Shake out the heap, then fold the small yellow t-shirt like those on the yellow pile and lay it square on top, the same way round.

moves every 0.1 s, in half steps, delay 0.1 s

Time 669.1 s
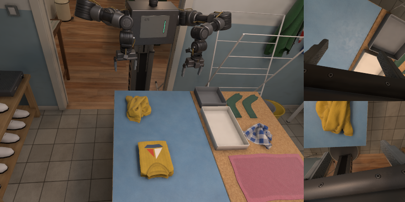C544 R481696522500600500404500472110e423615540 L590705535500600500596500528110e630625578

hold
R505498491499500498500
R511494476496500498500e514488501
R521488452492500499500e524484498
R530482432487500497500e536484494
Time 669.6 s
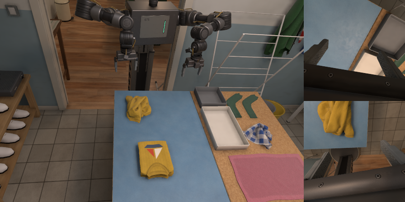C544 R482696519501600499404500472110e424615539 L589705534500600500596500528110e630625578

R538480420486500496500
R540480416486500496500
R537480416486500496500
R537478416483500495500
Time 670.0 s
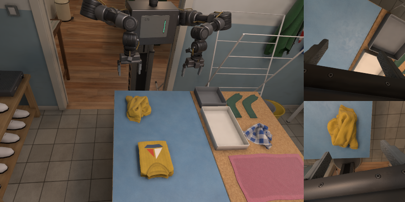C544 R489692504503599490404500472110e432612538 L590705534500600500596500528110e630625578

R537480416483500495500e545494492
R538478417483500495500
R538478417485500497500
R540478416485500494500
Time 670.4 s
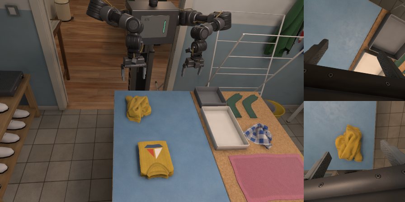C544 R497687486506598479404500472110e443612535 L590705534500600500596500528110e630625578

R539478414485500494500
R537478413483500495500
R533482427485500497500
R527486442487500497500e544502497
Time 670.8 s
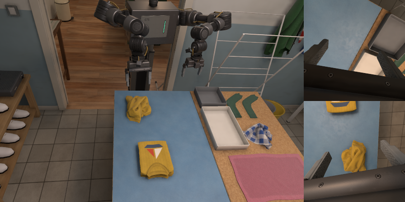C544 R503683471509595471404500471110e451613533 L589705534500600500596500528110e630625578

R518490465
hold
R500498497
hold
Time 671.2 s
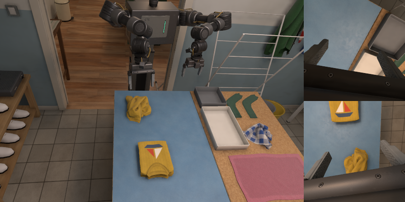C544 R507682465509594467404500471110e458613533 L590705534500600500596500528110e630625578

hold
R497506505500494500500 L494502499500506500500
R492512512501486502500 L487506497500514500500e486490496
R485522520504478505500 L478510495500522500500e477482493
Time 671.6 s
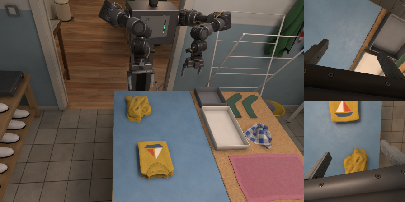C544 R506683465510594467405500469110e457613533 L589705534500600500596500526110e630625578

R479528522503472507500 L470512491500530500500e468474492
R477532526503468507500 L467514491500532500500e466480489
R477532526503466507500 L468514490500534500500e467486488
R477532526505466506500 L470514491500534500500
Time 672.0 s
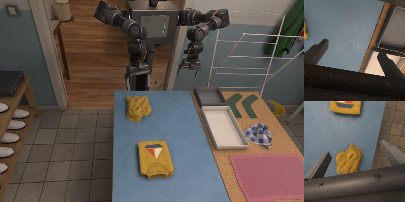C544 R502688470512595472412496452110e452614533 L583708533500600500600500507110e624621577

R479530528505468506500 L470514491500534500500
R479532528503468507500 L470516491500532500500
R477530526503468507500 L468514490500532500500
R477532526503468507500 L468514490500532500500
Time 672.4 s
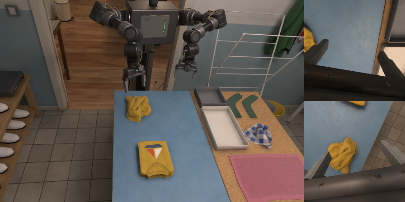C544 R498694475513596477425494434110e445615533 L578711531500600500599500485110e618621574

R477530526505468506500 L470514491498534501500
R477532526505468506500 L468514492498534501500
R477530526503466507500e476520496 L470514491500532500500
R479530528503466507500 L468514490500532500500
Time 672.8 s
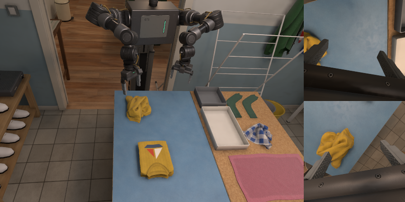C544 R494700480513598483442493419110e440617533 L571713529500600500593500463110e613623571

R477530526503468507500 L468514490500532500500
R476532525503468507500 L468514490500534500500
R477532526503468507500 L470514491500534500500
R477532526505468506500 L470514491500534500500
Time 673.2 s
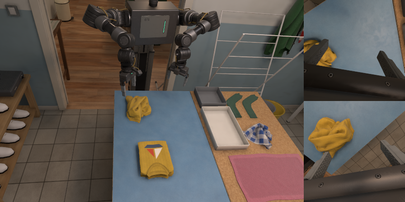C544 R489706485511599487462492408110e436620532 L565716527500600500582500443110e607624569

R477530526505468506500e482522497 L470514491500532500500
R475530526503468507500e482524497 L468514492500532500500
R475532526503468507500e487518497 L467514491498532501500
R476532527503466507500e492510499 L468514490498534501500
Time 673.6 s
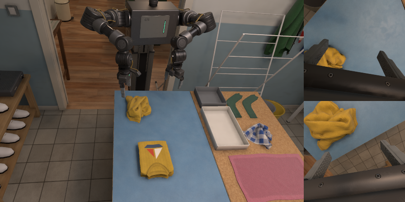C544 R485713490509599492483494402110e433624532 L559719525500600501568500426110e600626567

R477530526503466507500e487516497 L470514491500534500500
R477530526503468507500e486524496 L470514491500532500500
R476532525503468507500e486524496 L470514491500532500500
R475534526506468508500 L468516490500532500500
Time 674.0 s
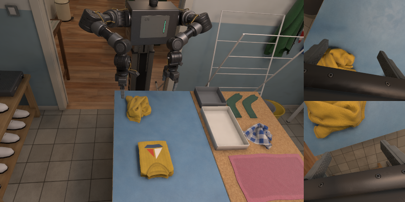C544 R480719495505600496506496400110e430627532 L553722523500600500550500413110e594627565

R476530525505468506500 L470514491500532500500
R481524521503474507500 L474512493500528500500
R485516517501480504500 L482508494498520501500
R495508509 L490504498498510501500
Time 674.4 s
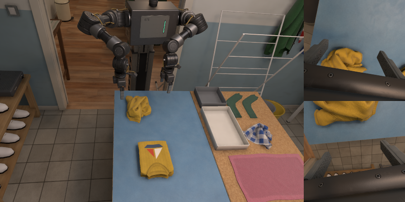C544 R475725499501600500527499404110e429630531 L547725521500600500530500405110e586629564

R498504504
hold
hold
R503500497501492502500
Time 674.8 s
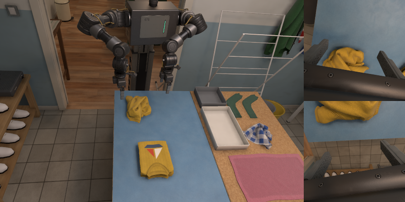C544 R475725500501600500528499404110e428630531 L547725521500600500529500404110e586629564

R506500495500482500496
R511500491500472500500
R514500489500466500494 L500500500
R518500488500462500500
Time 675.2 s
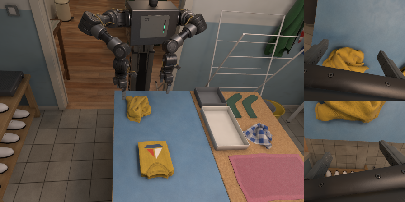C544 R477725499501600500540500408104e430630531 L547725521500600500529500404110e586629564

R518500488500460500500
R518500488500458500500
R516502487500460500495e518508493
R516502487498460501500e518508493
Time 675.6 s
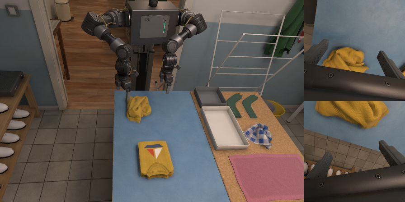C544 R480725496500600501564500423099e434630530 L547725521500600500529500404110e586629564

R514504489500460500497
R516502487500460500500e516506495
R514504489500460500500e511514494
R515502490500460500500
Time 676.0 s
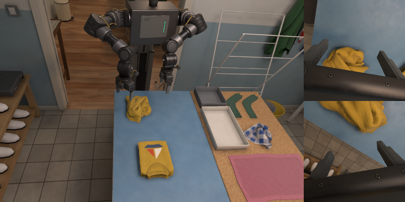C544 R483726494500600501582500443096e438631528 L547725521500600500529500404110e586629564

R514504489500460500495
R514504489500460500500
R514506489500460500500
R515504490500460500500
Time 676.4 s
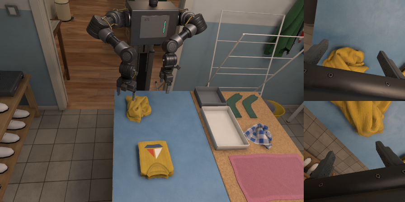C544 R485727492500600501594500467091e441632527 L547725521500600500529500404110e586629564

R514506489499460498496e513512494
R512506490499460498500e511516494
R511506491500460500497
R512506490498460501500
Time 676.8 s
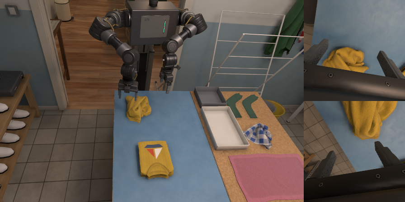C544 R488728489500600501600500494084e444634526 L547725521500600500529500404110e586629564

R512506490498460501500
R514506491500460500500
R512508493500460500495e515512496
R511508491500460500500e512514496
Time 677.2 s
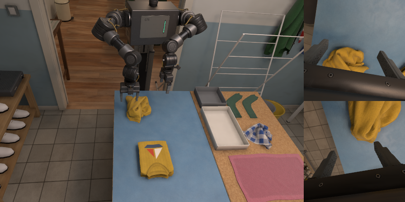C544 R490729488500600501598500521079e449634526 L547725521500600500529500404110e586629564

R511510491500460500500
R511508491500460500500
R511510491500460500495
R511508491500462500500e516510497
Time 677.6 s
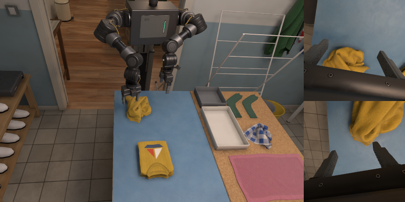C544 R492731486500600501589500546074e452636525 L547725521500600500529500404110e586629564

R512512493500460500500e513516497
R511518491499460498500e512520496
R509524492500460500495e510518497
R509530492500460500500e515522496
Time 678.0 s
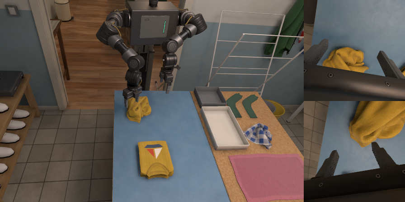C544 R495734484500600500573500568069e455639524 L547725521500600500529500404110e586629564

R509536492500460500497e515526496
R509542492500460500500e515530496
R508544494500460500497e515534496
R508548494500460500500e515540496
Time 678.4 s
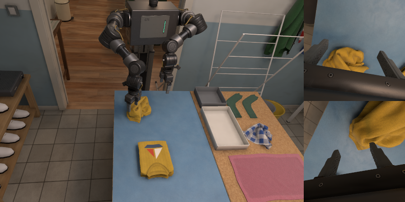C544 R496741483500600501552500585063e458644524 L547725521500600500529500404110e586629564

R508548494500462500500e515546496
R507540497500468500500
R505528496500476500500
R503516497499486498500
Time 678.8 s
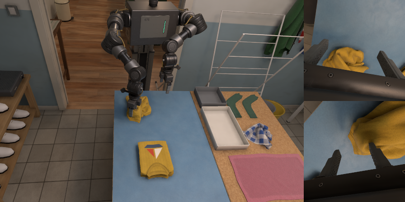C544 R498750482499600501530499595063e461652523 L547725521500600500529500404110e586629564

hold
hold
hold
hold
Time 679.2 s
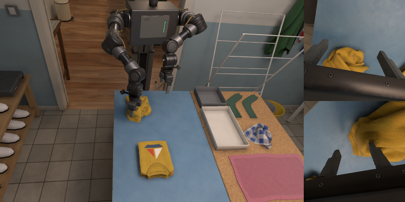C544 R498751481500600500526500596063e462653523 L547725521500600500529500404110e586629564

R500510500
R499522498
R499542498
R500550497498500501500
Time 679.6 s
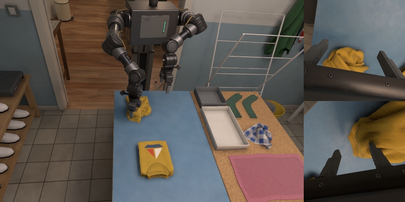C544 R498754481500600500526500596063e462654523 L547725521500600500529500404110e586629564

R500548497
R500534497
R499518498
hold
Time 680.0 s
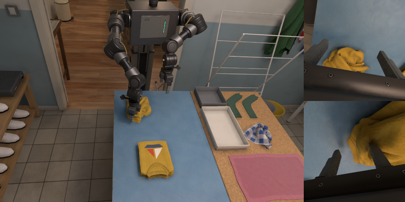C544 R498762481500600500526500596063e465660523 L547725521500600500529500404110e586629564

hold
R500500500
hold
R500502500
R500506500
R500510500
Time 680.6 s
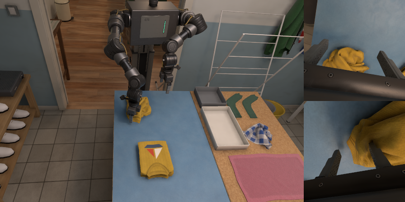C544 R498763481500600500526500596063e465661523 L547725521500600500529500404110e586629564

R500512500
R500512500
R500514500
R501514502
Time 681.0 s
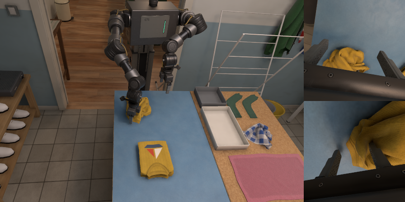C544 R498765481500600500526500596063e465663523 L547725521500600500529500404110e586629564

R500514500
R500500500
hold
hold
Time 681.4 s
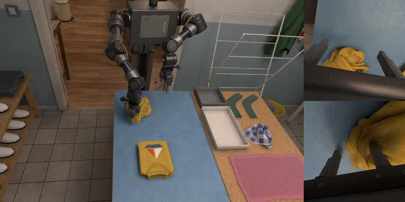C544 R498765481500600500526500596063e466664523 L547725522500600500529500404110e586629564

hold
hold
hold
hold
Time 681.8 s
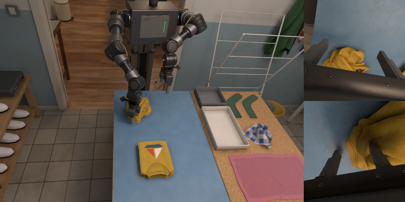C544 R498766481500600500526500596063e466664523 L547725521500600500529500404110e586629564

R500502500500500500491
hold
hold
hold
R500502497500500500493
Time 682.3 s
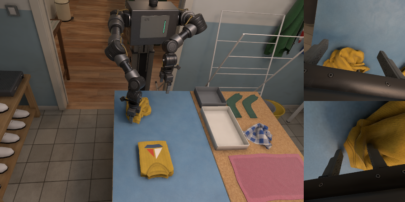C544 R498766481500600500526500596054e466664523 L547725521500600500529500404110e586629564

hold
R500502500498500501492
R500502500
R500502500500502500497
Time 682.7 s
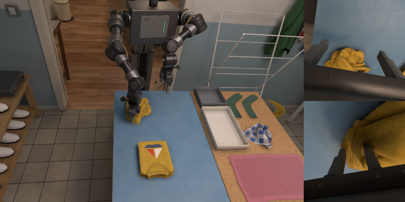C544 R498766481499600500526500596039e466664523 L547725521500600500529500404110e586629564

R500504500500500500490
R500504500500500500494
hold
R499504498499500498494
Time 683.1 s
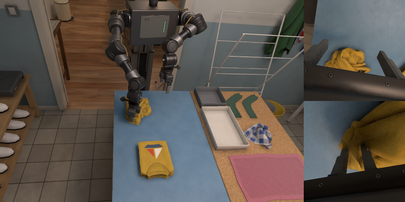C544 R498766481499600500527500596031e466664523 L547725521500600500529500404110e586629564

hold
hold
hold
R499506498498500501490
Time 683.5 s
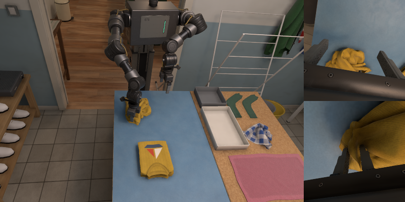C544 R498766481500600500526500596024e465664523 L547725522500600500529500404110e586629564

R499506498498500501490
R500504500500500500495
hold
R499506498500500500494
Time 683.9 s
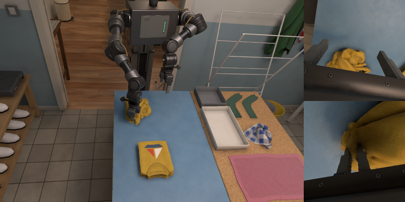C544 R498766481500600500526500596014e466664523 L547725522500600500529500404110e586629564

hold
hold
R499504498
hold
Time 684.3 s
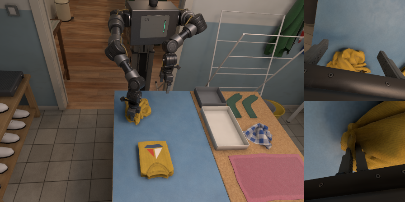C544 R498766481500600500526500596007e466664523 L547725522500600500529500404110e586629564

hold
R500506500498500501493
hold
R500504500
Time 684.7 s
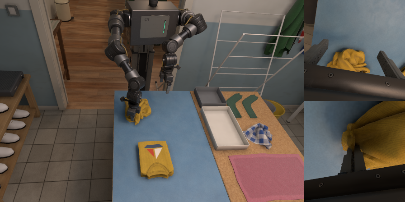C544 R498766481500600500527501596004e466664523 L547725521500600500529500404110e586629564

hold
hold
hold
hold
R500506500
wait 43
R501486502500508500500 L508500504500500503500
R503462503500516500500 L515498509
R505432506502528499500 L527496517498502507500
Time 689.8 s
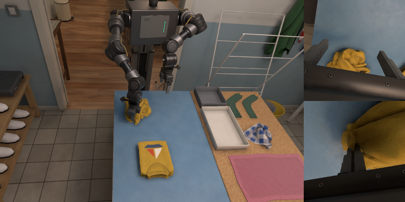C544 R498765481499600500528501596003e466664523 L547725522499600500529500404110e587629564

R508410509502534499500 L532494523496504508500
R509400511500538500500 L539492525496502508500
R512402511501540502500 L536494525498502510500
R510408510501540502500 L533494522498502510500
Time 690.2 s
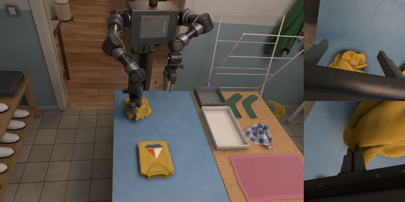C544 R499750482500600500547500588003e461654523 L553724525495600498527500404110e598627566

R509412508502540499500 L532496520498504510500
R509418508502540499500 L532494520498504507500
R510422510502540499500e494450508 L530494522498502507500
R512428511499538498500e495446509 L528492521498502510500
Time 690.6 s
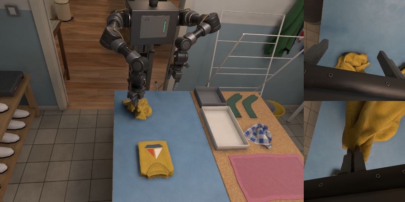C544 R501733484500600500569500572003e458644523 L559723529489599496525499403110e610626569

R513432510497538497500e493444511 L526492520498502510500
R513436510496540495500e490450510 L525492518496502508500
R513438510496540495500e489454512 L524494517498502507500
R513442510496540495500e490456513 L522494518498502507500
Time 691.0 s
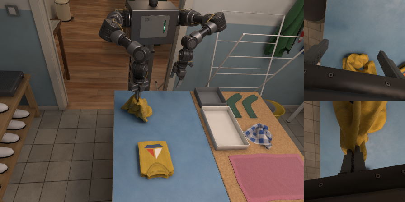C544 R504718486502600498587499549003e456632526 L565721534482598494524499403110e622626574

R515444509496538495500e496456514 L521492516496502508500
R516446510496538495500e497460513 L522492518496502508500
R516446510496538495500e499460514 L524492517498502510500
R516448510496540495500e500460516 L521494516499504508500
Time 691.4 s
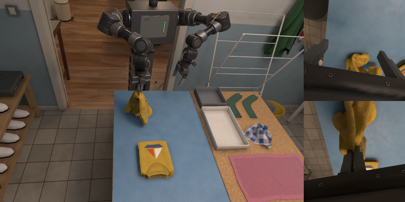C544 R506708487504600495596497528003e456625528 L569720536478597493523498403110e628626577

R515450509496540495500e501464514 L518494516498504507500
R515450509496540495500e504464515 L518494516498502507500
R515450509496540495500e505462516 L520492515496502508500
R516450510496538495500e507464518 L520494515496502508500
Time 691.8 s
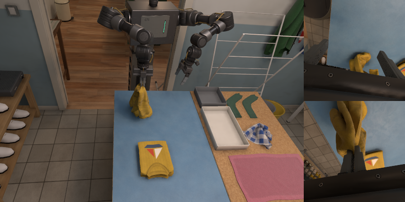C544 R509698489506599490600495502003e456618531 L573719539473596492521498402110e636626582

R516450510496538495500e508462519 L520494515496502508500
R515450509496538495500e512462521 L520494515496502508500
R513450507496540495500e511464520 L519492513496502508500e530500527
R513450507497540493500e508470516 L517494515498502507500
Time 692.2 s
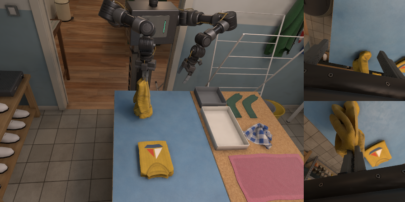C544 R512689491506599486597491476003e457611534 L577718542467594490520496402110e643627587

R515450509497538493500e505468519 L516494513498502507500
R516450507497536490500e502466522 L516496513496502508500
R516448507496536488500e498470520 L516496513496502508500
R516450507494536487500e493476516 L519496513496502508500
